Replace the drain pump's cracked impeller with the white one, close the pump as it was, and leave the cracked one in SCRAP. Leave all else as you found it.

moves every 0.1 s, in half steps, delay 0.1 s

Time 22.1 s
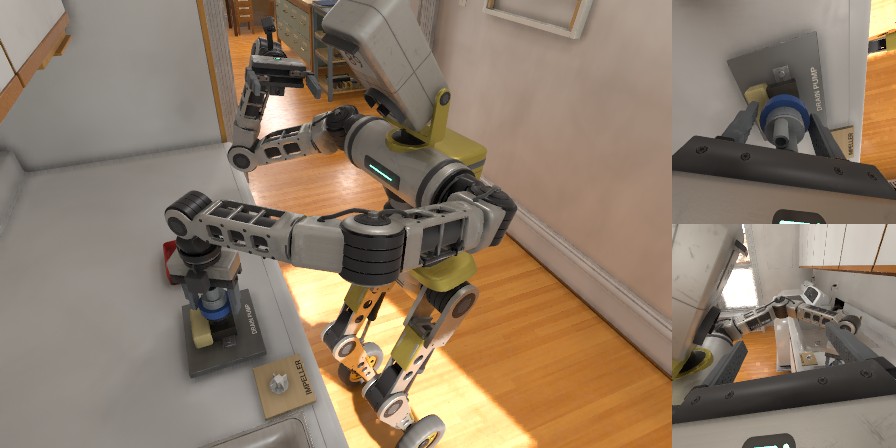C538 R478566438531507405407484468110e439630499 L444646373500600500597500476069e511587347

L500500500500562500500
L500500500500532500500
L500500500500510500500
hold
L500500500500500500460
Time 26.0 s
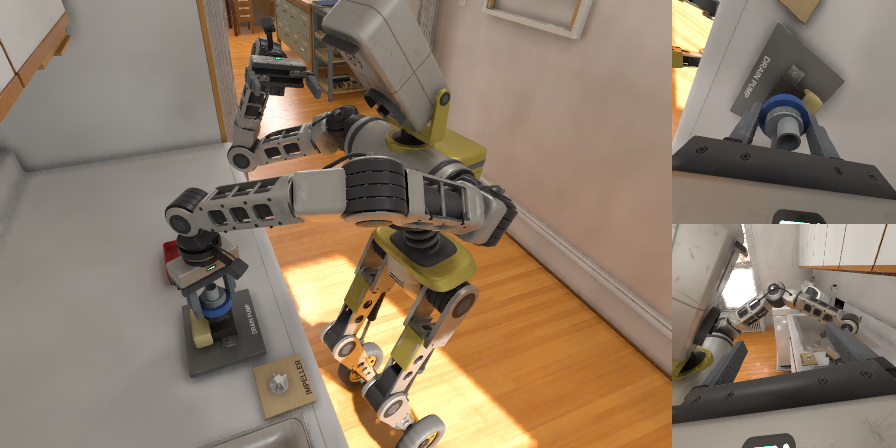C538 R478566438531507405407484468110e439630499 L444645373499600500429500430058e512570357

hold
L500500500500500500500
L501500498500500500514
hold
L500500500
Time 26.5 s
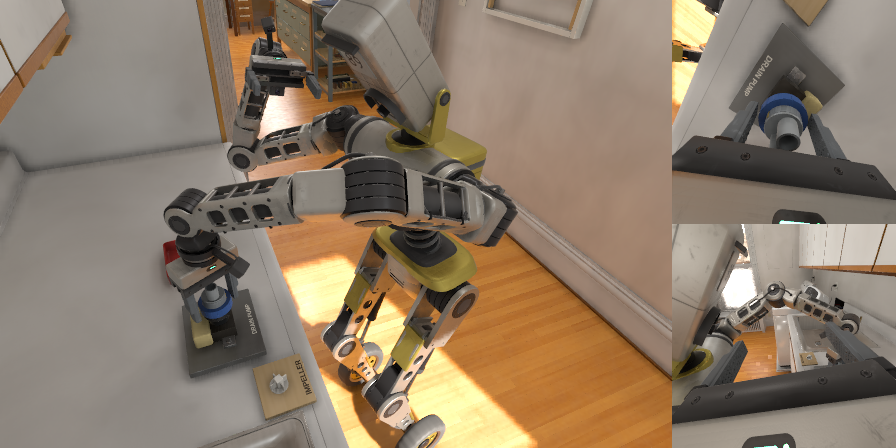C538 R478566438531507405407484468110e439630499 L444645373500600500431500428072e512570357

hold
L500496500
L502480501
L502462501
L500466500
L498482499500500500494
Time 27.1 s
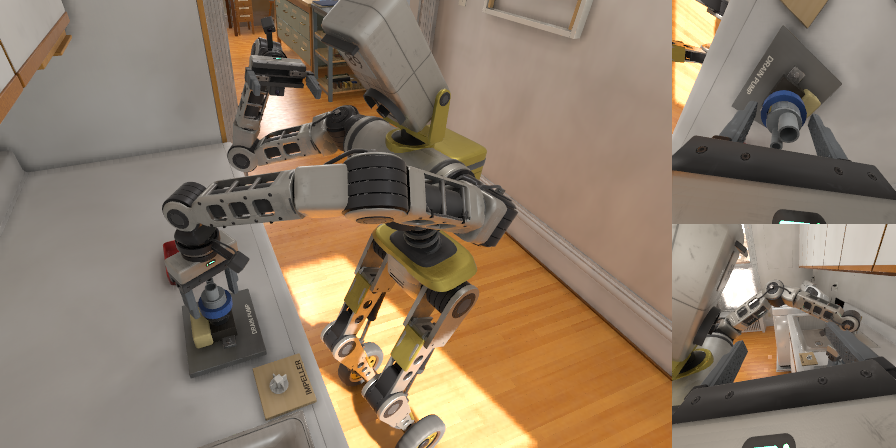C538 R478566438531507405407484468110e439630499 L444641373500600500431500428072e513569358

L500494500
hold
hold
L498500499500500500460
L498500499500500500460
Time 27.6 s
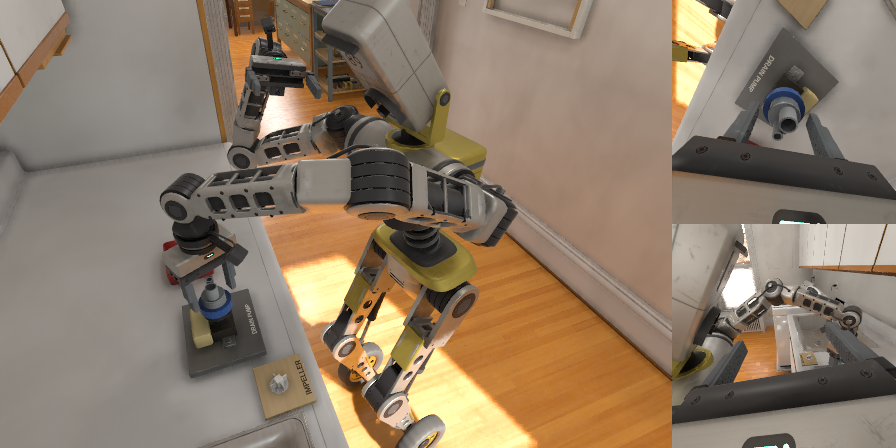C538 R478566438531507405407484468110e439630499 L444638373500600500431500428066e513568358

L500500500500500500460
L500500500500500500490
L500498500500500500490
L500490500500500500490
L500482500
L500486500
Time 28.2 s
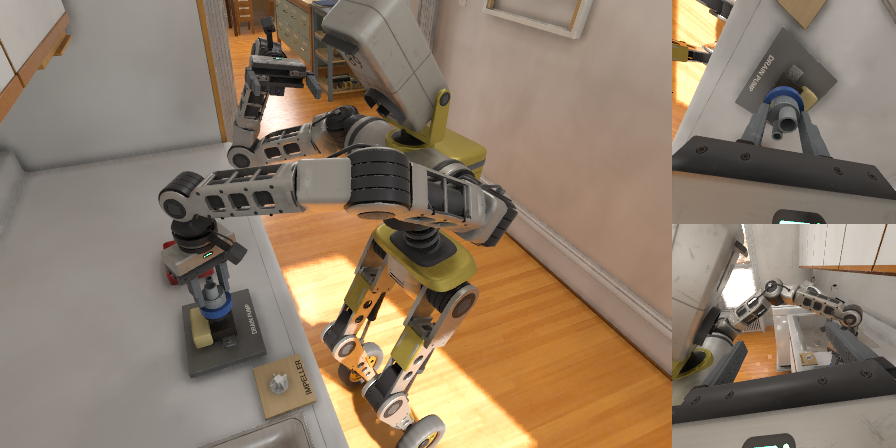C538 R478566438531507405407484468110e439630499 L444637373500600500431500428041e513568358

hold
hold
hold
hold
R480528471511500502492 L500464500
R462558441522500502483 L499428497499500502500
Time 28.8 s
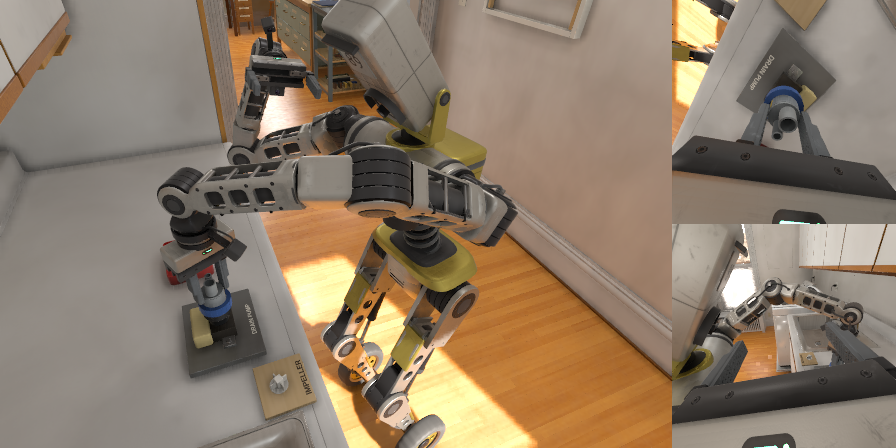C538 R478567438531508405407483468107e439630499 L444635373500600500431501428041e514567358

R454570431528502504500 L496414483496498507500
R455568432528502504497 L492418464495496511500
R455568432530502505500 L485424437492494521500
R454570431530502505496e497498475 L479434416489492529500
R453570433527502505500e497500470 L477438408488492530500
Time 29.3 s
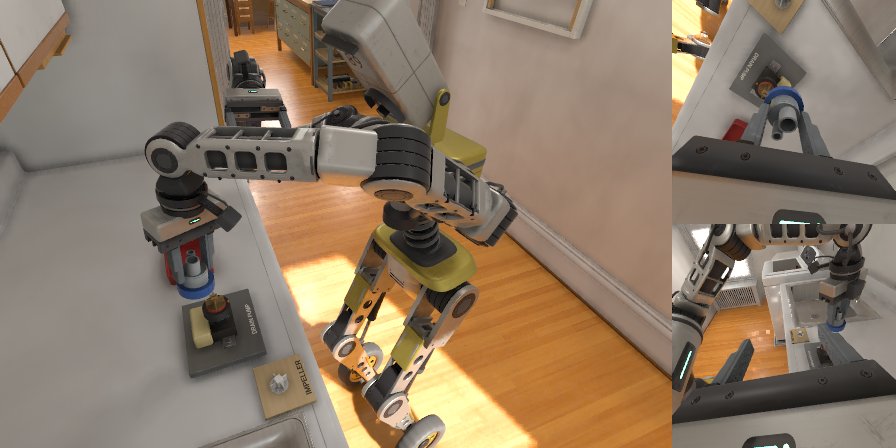C538 R466585419530533410407490465086e440633496 L442613363488599495434488426041e519560359

R453568433526502504494e497498467 L476438410486492529500
R453566433526502504500 L476438410486492529500
R454566434524502503492 L476438410487492532500e527498472
R454566434523502505500 L477436408487492532500e524504470
R454564434523502505500 L479440413488492530500e517504480
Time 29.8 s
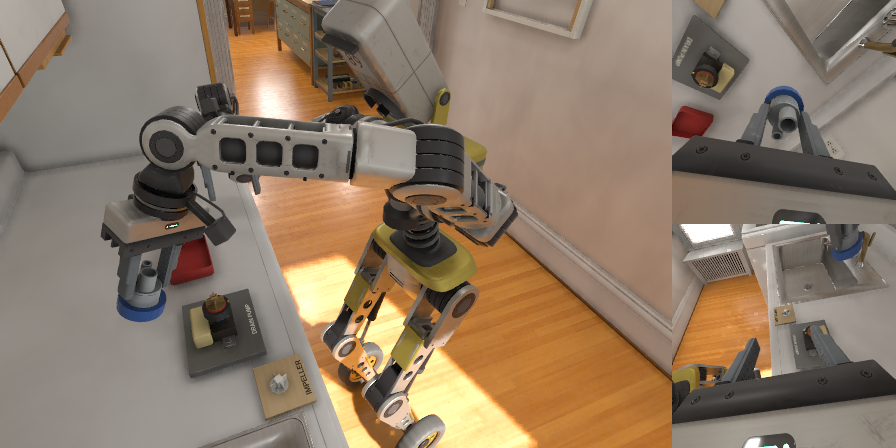C538 R453604401528555421407495464072e439633487 L435596338461590482447462424041e527558352

R453566435526502504500 L485456437491494522500e512500489
R456566435526502504485 L492472464494496513500
R467566437521502504500 L496486483
R481562441515502502500 L499496494499500502500
R493542458508500503500
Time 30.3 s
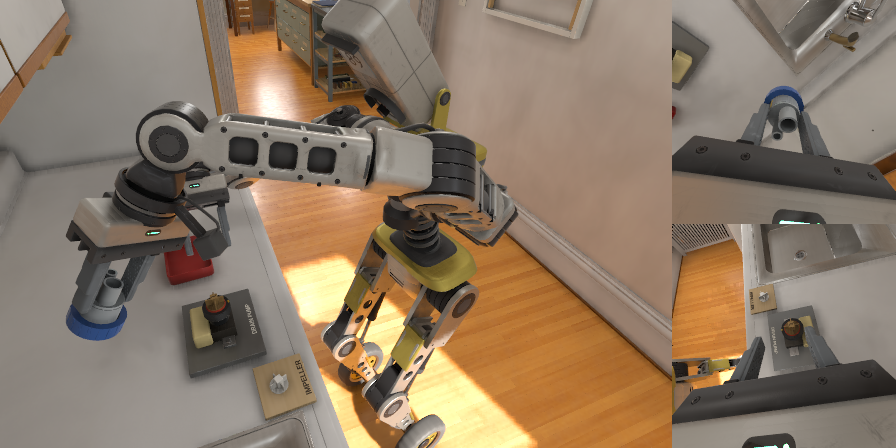C538 R443622383525571435407500464057e439630474 L432587325449583475456451425041e530558349

R499522478
R501510491 L501500503
R500504496
R501502498
hold
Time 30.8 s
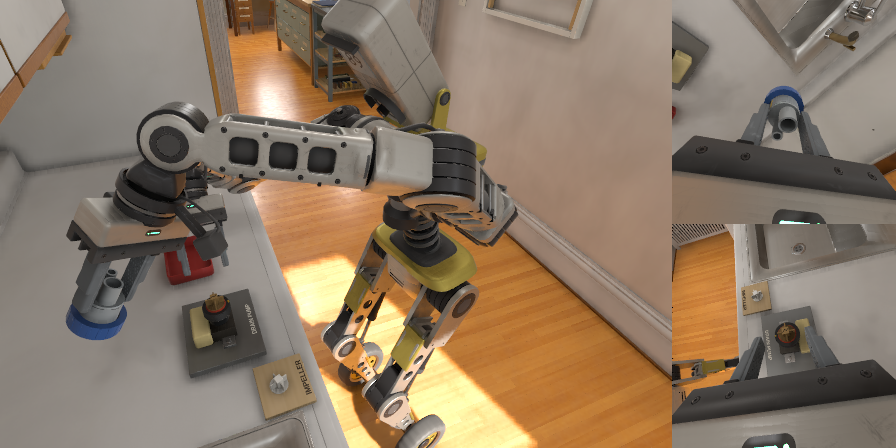C538 R442627378524573436407500464057e440631470 L432587325449582475456450425041e530558349

R500500500
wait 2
R506524487
R510550473500502500492
R512558470
R510548473500500500493
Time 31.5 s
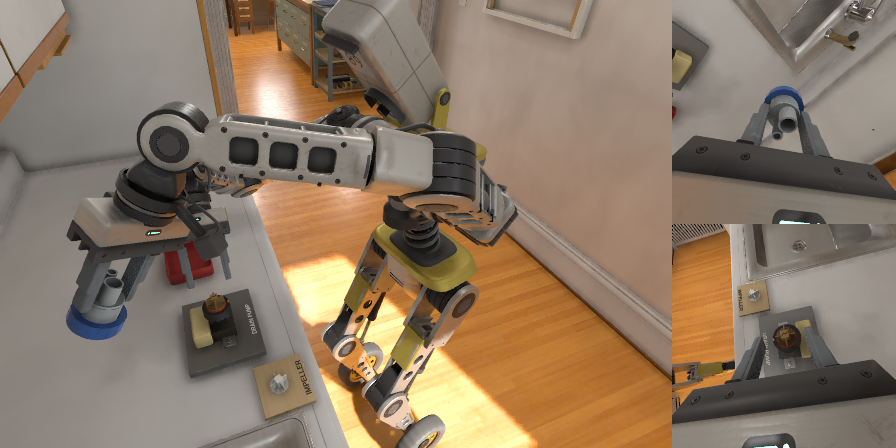C538 R444634374524573436406500465049e441633469 L432588325449582475456450425041e530558349

R506532483
R504516490
R503506495 L500500500
R501502498
hold
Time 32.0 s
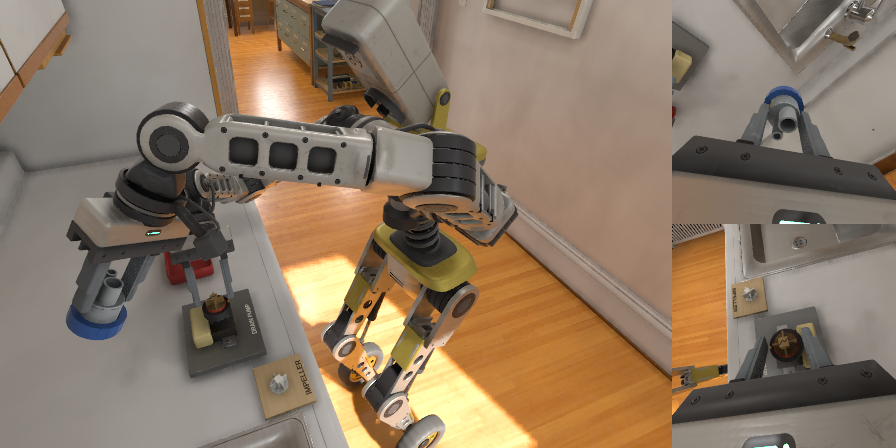C538 R445640371524573436406500465048e443636467 L432588326449582475456450425041e530558349

R500500500500500500460
R500500500500500500460
R500500500500500500464
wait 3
R500482500
R499464502e497486489
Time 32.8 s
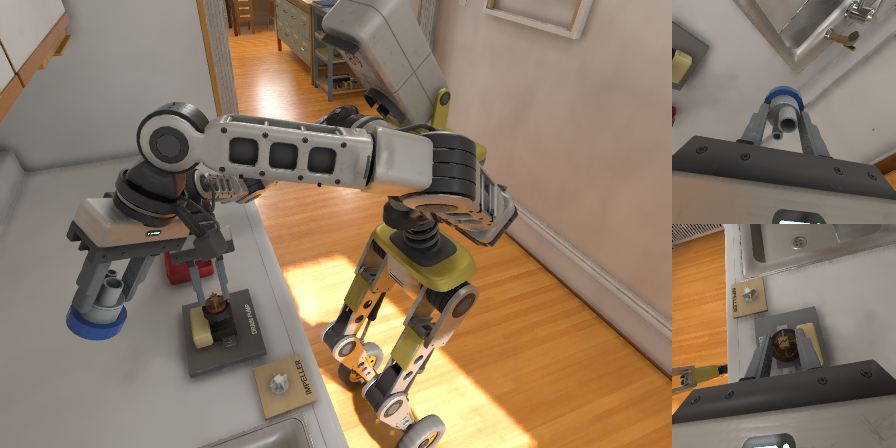C538 R445640371524573436406500465032e443637467 L432588325449582475456450425041e530558349

R495440508498504499500
R488436519498512499500
R474464538500522500500
R460488553500532500500
R455502561500536500500
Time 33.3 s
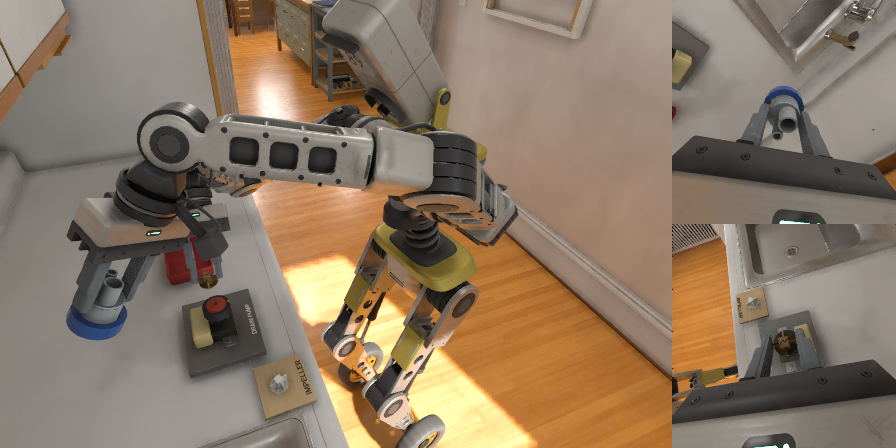C538 R442628375518573434404500473032e441632469 L432588325449582475456451425041e530558349

R456508562500538500500
R458514559500538500500
R459520557500536500500
R458524559501536498500e508520555
R458528559503536499500
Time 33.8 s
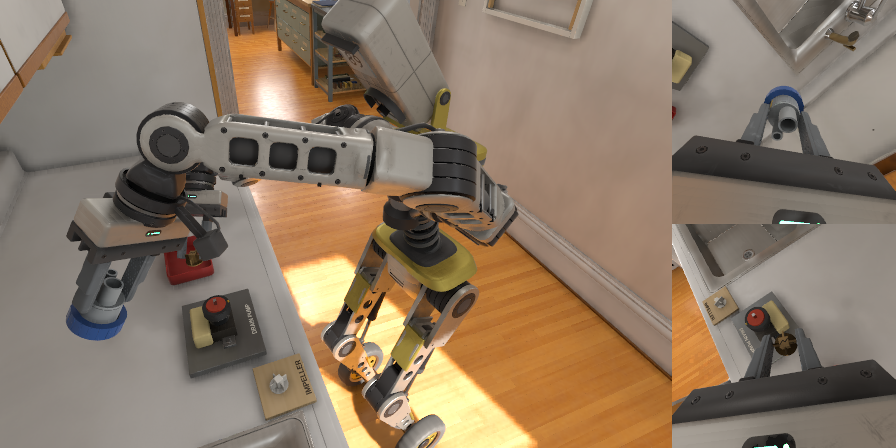C538 R430631392494572431400500508032e440635486 L432588325449582475456451425041e530558349

R458528559502538501500
R458528559500538500500
R458530559500536500500
R458532559500536500500
R461534558500538500500
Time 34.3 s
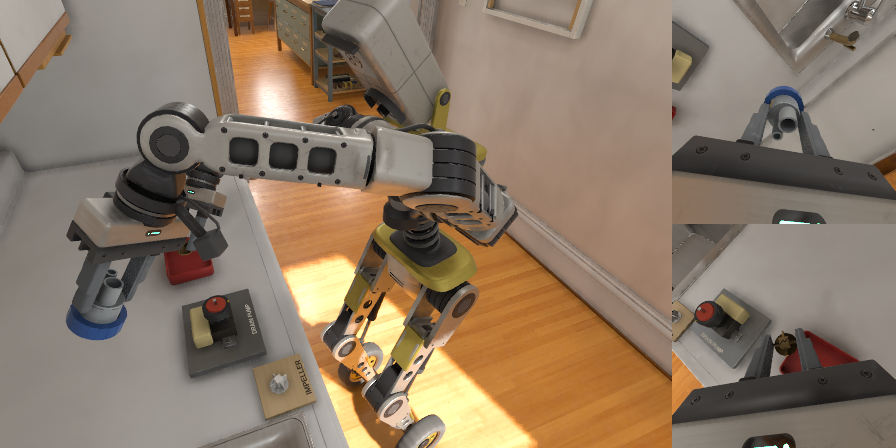C538 R419639408471573438409500542032e444639501 L432588326449582475456450425041e530558349

R465534556500536500500
R475526541502526501500
R485516524502516501500
R493506512
R498502503
